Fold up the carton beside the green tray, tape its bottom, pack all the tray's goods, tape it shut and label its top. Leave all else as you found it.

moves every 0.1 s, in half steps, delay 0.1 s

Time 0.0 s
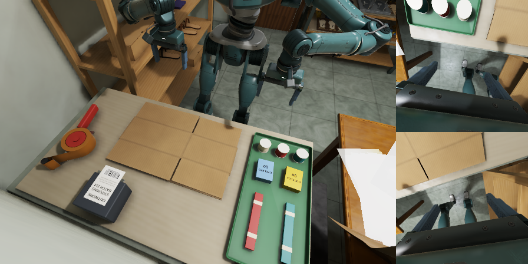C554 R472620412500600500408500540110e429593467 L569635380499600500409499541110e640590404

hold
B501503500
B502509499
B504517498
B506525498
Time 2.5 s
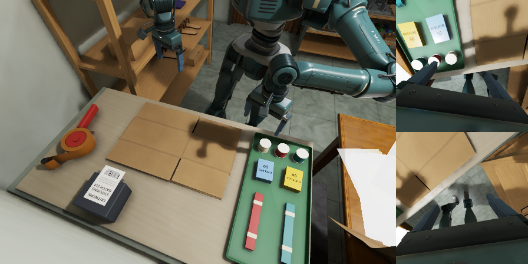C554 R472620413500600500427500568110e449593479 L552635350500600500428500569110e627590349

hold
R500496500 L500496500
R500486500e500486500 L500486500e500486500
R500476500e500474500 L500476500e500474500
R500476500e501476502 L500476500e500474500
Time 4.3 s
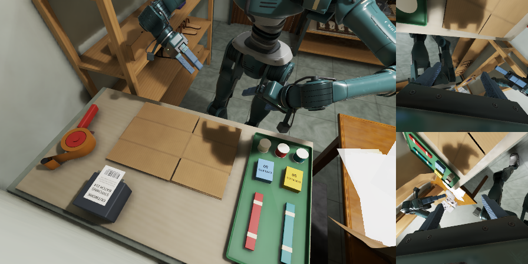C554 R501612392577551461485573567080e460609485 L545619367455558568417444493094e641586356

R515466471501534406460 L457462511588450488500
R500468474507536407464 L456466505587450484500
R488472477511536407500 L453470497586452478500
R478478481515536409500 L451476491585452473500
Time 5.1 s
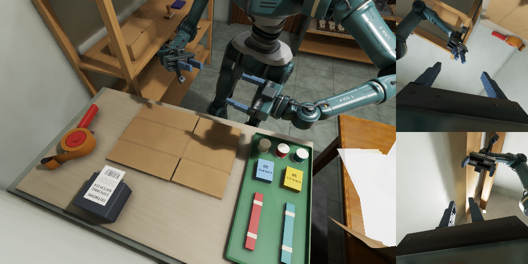C554 R496602383547465419587502550030e490633501 L525608365412499548455538419094e643592360

R444516498536536415500 L455514474578450459500
R445528500540536419500 L457518473575450458500
R449534502540534426500 L462524475569454460500
R451538505539532432500 L466524477563456461500
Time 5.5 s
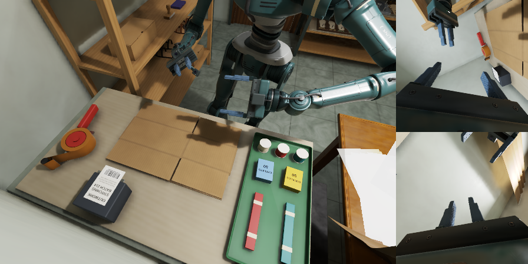C554 R484606383503474403577439519030e488631510 L515611360402509516499585447094e642589358

R453544512543532434500e415452512 L468526476560454461500e458454458
R454554518549534432500 L470532476562450455500e447462458
R459562524556534433500 L474540481563446450500
R464568533564534433500 L480544487562444445500
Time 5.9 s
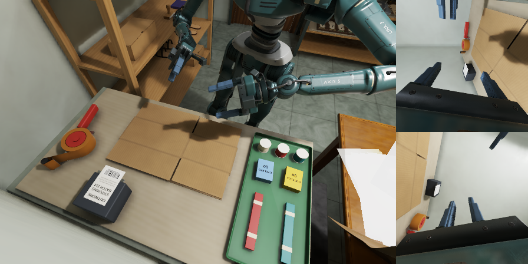C554 R475616386476512404538410479030e473622510 L508617355407537493537593496094e631582349

R472570542569534434500 L483542492561442444500
R479568549573532436500 L487542494557440441500
R487572549570528445500 L491538497554438439500
R490590540557520459500 L494534502550436437500e375492488
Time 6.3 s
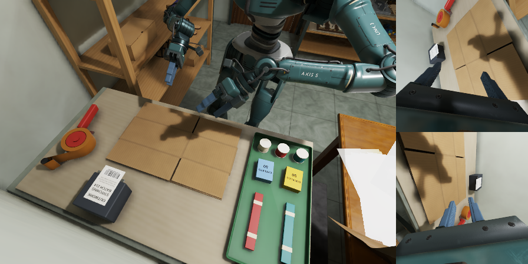C554 R470630394474567430488426434030e465617500 L505626354437576484560561553094e610582344

R494610523539514472500 L497530507546436435500
R495624503 L499528510541438431500
R496606493505502497500 L492538503532448439500
R498558497 L474568486519466459500
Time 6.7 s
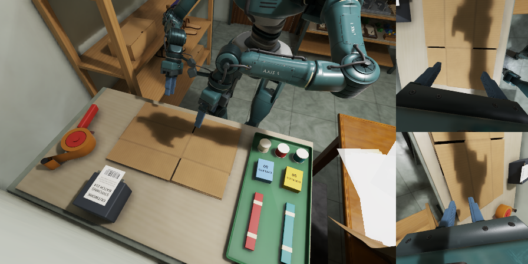C554 R468653398482585450471447420030e469620499 L504633355486599495543511589094e583581346

L458598468509484480500
L450612456
L459594460497500499500
L480552477
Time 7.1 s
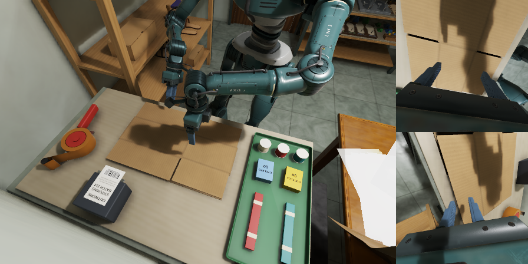C554 R468657398482585450471447420030e469621499 L495652349501600501534499594094e568588355

hold
L500502496
hold
hold
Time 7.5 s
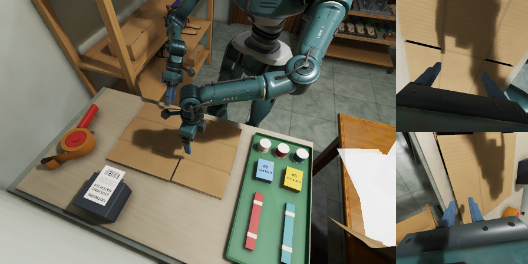C554 R468657398482585450471447420030e469621499 L493656347500600500534500594094e567589355

hold
R500502500 L502502499
R502522499 L502524499
R503544498 L503546498
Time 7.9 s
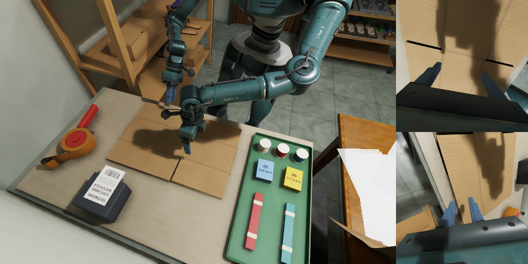C554 R468659398482585450471447420030e470621499 L493658347500600500534500594094e567590356

R502546496 L502548499
R501532497 L500534500
R499516498 L500520500
R499508498 L500512500
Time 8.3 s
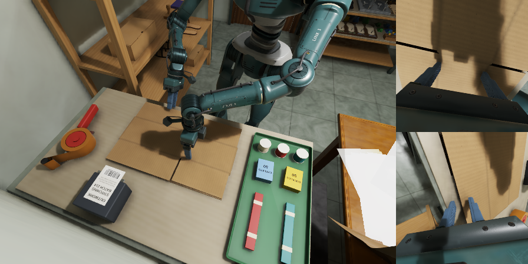C554 R468666397482585450471447420030e472622499 L494666347500600500534500594094e566593358

R500506496 L500508500
R500506496 L500508500
R500506496
hold
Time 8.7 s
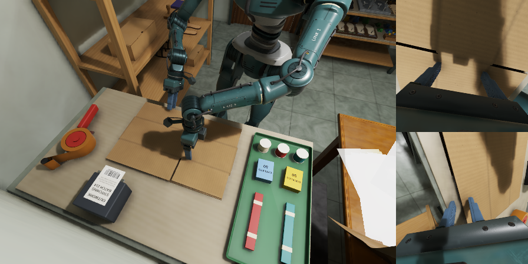C554 R468666397482585450471447420030e472623499 L494666347500600500534500594094e566593358

hold
R496506486 L500512500
R492504477 L500514500
R489504472 L500516500
R490502473 L500520500
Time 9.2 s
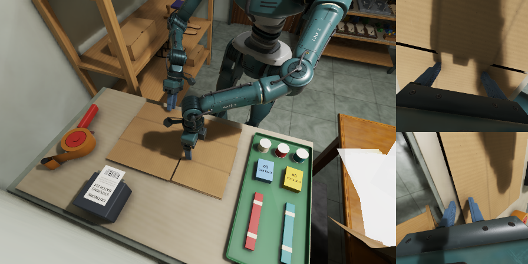C554 R468666394482585450471447420031e472622496 L494666347500600500534500594094e566593358

R491488479497500502500
R494474483491500504500
R495462484484500505500
R497458485482500505500
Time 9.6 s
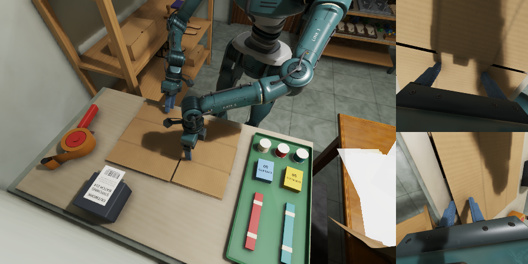C554 R466663392481583448472445421032e471622495 L493666346500600500533500594094e566593358

R496456483480500506500
R496456479478500507500
R493466474478500507500
R492480469482500505500
